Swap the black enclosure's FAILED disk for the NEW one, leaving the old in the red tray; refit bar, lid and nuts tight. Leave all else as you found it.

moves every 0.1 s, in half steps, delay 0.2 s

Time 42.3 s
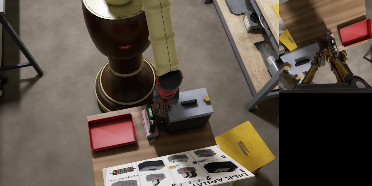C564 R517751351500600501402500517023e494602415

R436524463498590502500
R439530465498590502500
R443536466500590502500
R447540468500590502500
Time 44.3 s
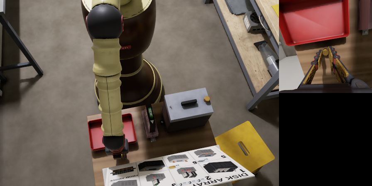C564 R472802316500600500600500506023e470652383

R500504502498500500500
hold
hold
R500498502
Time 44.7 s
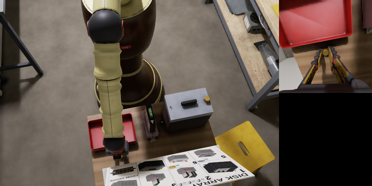C564 R472805316500600500600500505023e470654383

R500498502500500500515
R500496502
hold
hold
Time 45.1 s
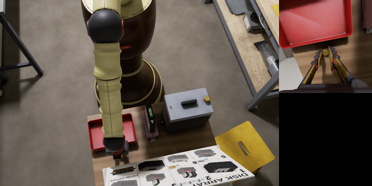C564 R472805316500600500600500504023e470654383

hold
hold
hold
hold
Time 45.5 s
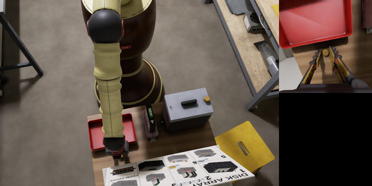C564 R472805316500600500600500505035e470654383

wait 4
R500494504
hold
R500494504
hold
hold
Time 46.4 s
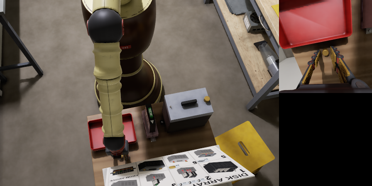C564 R472805317500600500600500505038e470653383

hold
R500476502500500500503
R504452504500502500503
R519426510500508500503
R536416522500516500503
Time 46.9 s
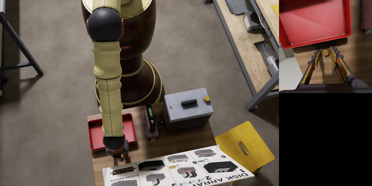C564 R472803317500600500600500505038e470653383

R555410530500524502500
R566408537502530502500
R572410540502536500500
R574410540502542500500
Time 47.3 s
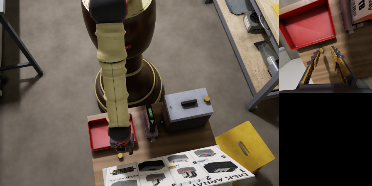C564 R481784322499600499599501489041e477634390

R576414542502548500500
R578416543502552500500
R580420543500556498500
R584422543500560498500
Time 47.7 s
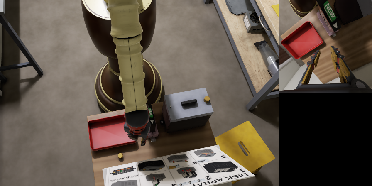C564 R497767330499600499591501459041e485619399

R586428545502564500500
R589432548502568500500
R593442548502572500500
R595448550500576498500
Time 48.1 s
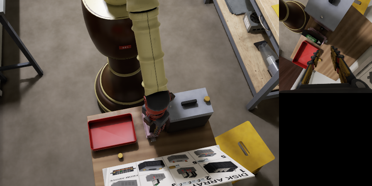C564 R514753339499600499565500424041e493608409

R599458553500578498500
R601468555500578500500
R602482557502578500500
R602492557500576498500
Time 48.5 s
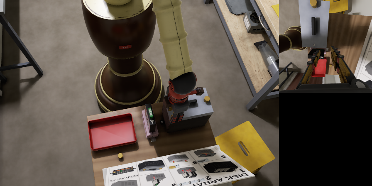C564 R534745349499600499518499402041e502602418

R602502557500574498500
R601508557500572498500
R591512554500562500500
R579514549500552498500
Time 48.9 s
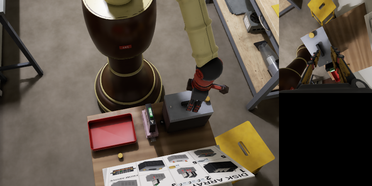C564 R553745359499600500473500404041e510602422

R556514538500536498500
R535510526500524498500
R515504512
R504498504500504498500
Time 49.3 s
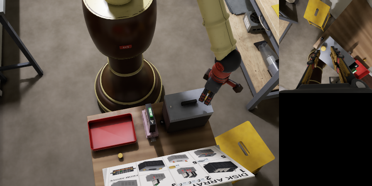C564 R568748368499600500442500418041e520606426

hold
R498496502
hold
R498506502
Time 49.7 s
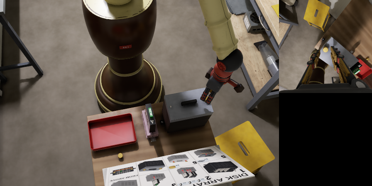C564 R569749368500600500441500420041e520606426

R496524504498502500500
R496536504498504500500
R496536504
R498524502
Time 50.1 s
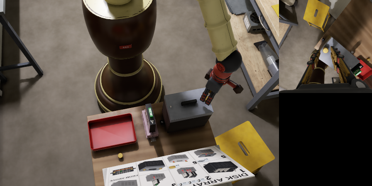C564 R569753369500600500440500420041e522608425

R496512504
hold
hold
R498494502500500500471
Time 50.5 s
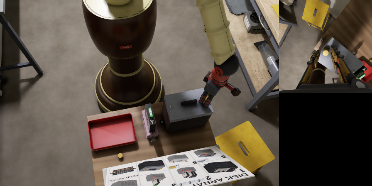C564 R569757369500600500439500421041e523610424

R498496502
hold
hold
hold
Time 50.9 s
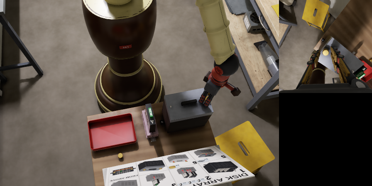C564 R569757369499600500439500421041e523610424

hold
hold
hold
hold
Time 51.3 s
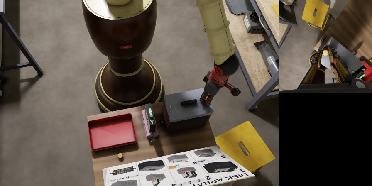C564 R569757369499600500439499421024e523610424

hold
hold
hold
R498496502500452498500
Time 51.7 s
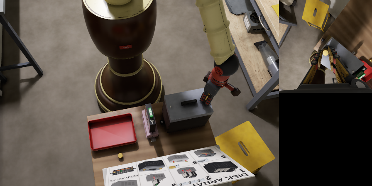C564 R569757369499600500439499421023e523610424

R498496502500406498500
R498494502502380498500
R500494502502380500500
R500494502502380500500
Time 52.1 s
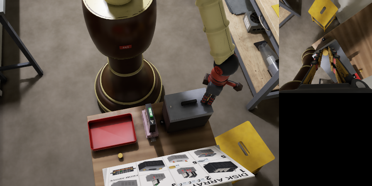C564 R569757368500600499486499401023e522610424

R500494504502380498500
R500494504502380498500
R500494504504378500500
R500494504502378500500
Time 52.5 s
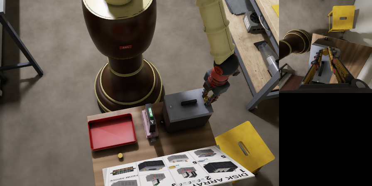C564 R569757368500600499563499423023e522610424

R500494504502380500500
R498494504502380500500
R498494504504378500500
R498494504504378500500
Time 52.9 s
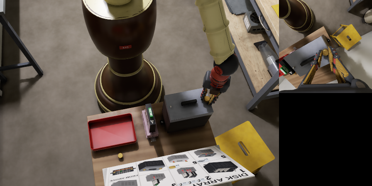C564 R569757368500600499599500485023e522610424

R498494504502380500500
R498492504502380500500
R498492504502380500500
R498492504502378500500
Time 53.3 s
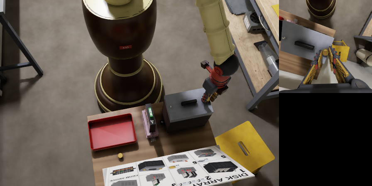C564 R569757368500600499570500571023e522610424

R498492504502378500500
R498492504502380500500
R498492504502380500500
R498492504502380500500
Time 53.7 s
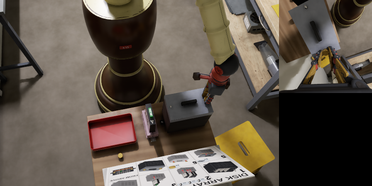C564 R569757368500600499494501600023e522610424

R498492504502378500500
R498492504502378500500
R498492504502380500500
R498492504502380500500
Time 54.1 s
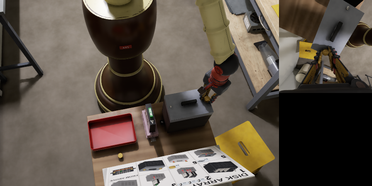C564 R569757368500600499422501562023e522610424

R498492502502380500500
R498490502502378500500
R498490502502386500500
R498490502500426500500
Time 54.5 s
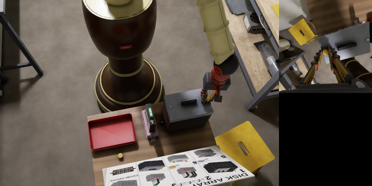C564 R569757369500600500401500484023e522610424

R498490502500470500500
hold
R498492502500500500500
hold
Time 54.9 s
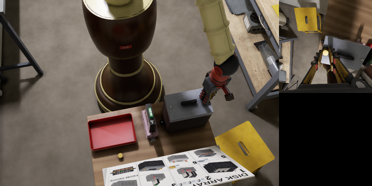C564 R569757369500600500412500453023e522610424

R498496502
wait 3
R498496502500500500510
hold
hold
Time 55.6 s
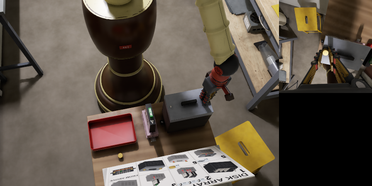C564 R569757369500600500412500453023e522610424

hold
hold
hold
R496496504500518500500
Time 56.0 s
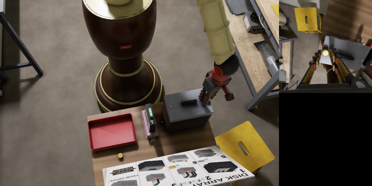C564 R569757368500600500412500453033e522610424

R498494504500564500500
R498492502498606500500
R498492502498628500500
R498496502498630500500
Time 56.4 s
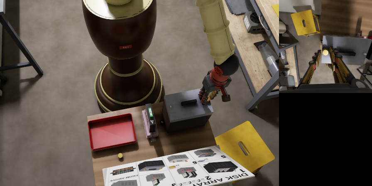C564 R569756369500600500402500478033e522610424

R498498502500630500500
R498498502500630500500
R498496502500630502500
R498496502498630502500
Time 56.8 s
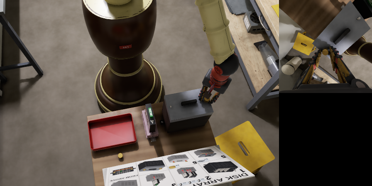C564 R569756369500600500430500571033e522610424

R498496502498630500500
R498496502498630500500
R498496502500630500500
R498498502500630500500
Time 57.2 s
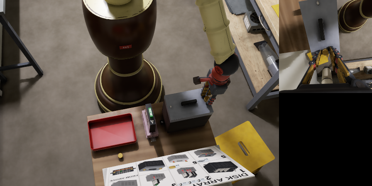C564 R569756369500600500501500600033e522610424

R498498502500630500500
R498496502498630500500
R498496502498630502500
R498496504500630500500
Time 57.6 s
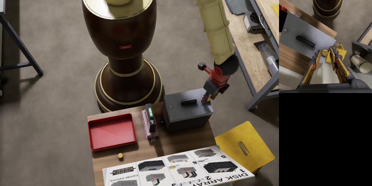C564 R569757369500600500579500562033e522610424

R498496502500630500500
R496496502498630500500
R496496502498630500500
R498498504498630500500
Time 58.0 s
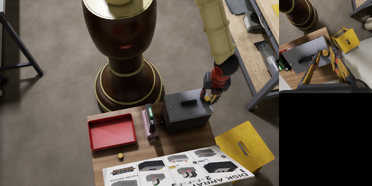C564 R569756369500600500594500466033e522610424

R498496502500630500500
R498498502500630500500
R498496500498630500500
R498498502498630500500
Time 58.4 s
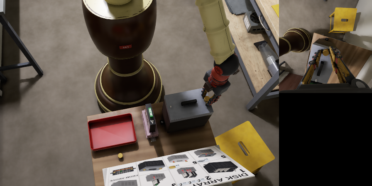C564 R569757369500600500542500409033e522610424

R498496504498630500500
R498496504500610500484
R498496502500564500500
R498498502500524500500
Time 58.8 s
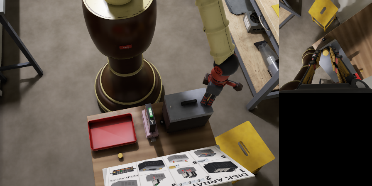C564 R569757369500600500449500414033e522610424

hold
R498496502
hold
hold
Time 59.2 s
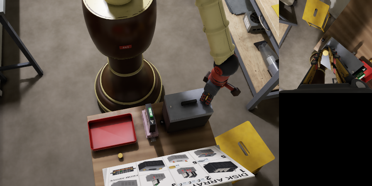C564 R569757369500600500440500420024e522611424

R498494502500498500493
R498494502500480500504
R498494502500436500500
R498494502500394500500
